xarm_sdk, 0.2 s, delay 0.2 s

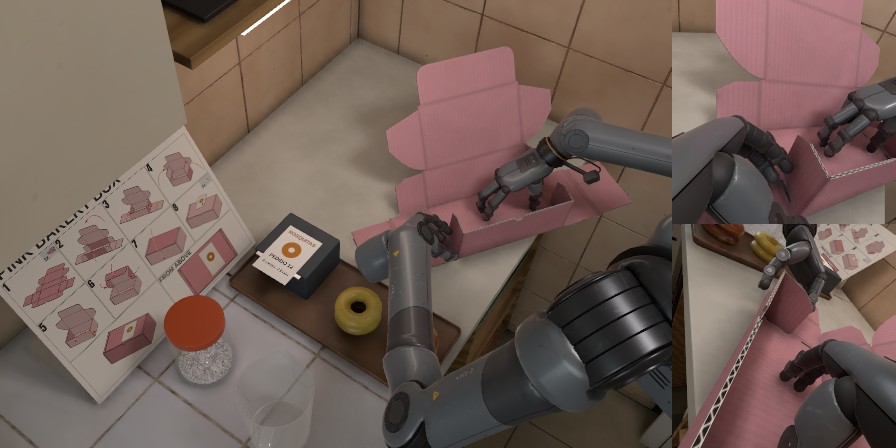R 519 -142 908, 1 2 -100, 34 94 3, 89, tips 17 -6 124, 28 99 125, 6 99 125, -13 40 67. L 496 36 929, -33 -72 -61, -94 32 13, 43, tips 17 -17 123, 26 -76 125, 6 -77 124, -13 -40 66. Base. Camera -93 639 1995, 54 -32 -78, -51 -86 1
right.set_servo_cartesian([518.8, -141.6, 907.6, 178.5, 0.2, 160.3])
right.set_gripper_position(786)
right.move_thumb(16.9, -6.3, 123.6)
right.move_index(28.3, 98.7, 124.6)
right.move_middle(5.6, 99.2, 124.7)
right.move_ring(-13.1, 40.1, 66.6)
left.set_servo_cartesian([495.9, 36.4, 929.4, 168.4, -51.2, -99.9])
left.set_gripper_position(381)
left.move_thumb(16.7, -16.8, 123.2)
left.move_index(26.2, -75.9, 124.8)
left.move_middle(5.6, -76.9, 124.5)
left.move_ring(-13.1, -40.5, 66.5)
base.move(0.0, 0.0, 0.0)

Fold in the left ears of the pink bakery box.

right.set_servo_cartesian([518.3, -142.2, 897.0, 178.6, -0.4, 160.5])
right.set_gripper_position(656)
right.move_thumb(15.9, 2.4, 125.2)
right.move_index(27.9, 98.8, 124.6)
right.move_middle(5.6, 101.8, 125.4)
right.move_ring(-13.1, 40.1, 66.7)
left.set_servo_cartesian([494.7, 17.3, 929.5, 168.6, -52.2, -99.7])
left.set_gripper_position(141)
left.move_thumb(18.7, -39.5, 119.3)
left.move_index(24.9, -63.4, 122.7)
left.move_middle(5.6, -65.3, 122.5)
left.move_ring(-13.1, -40.4, 63.5)
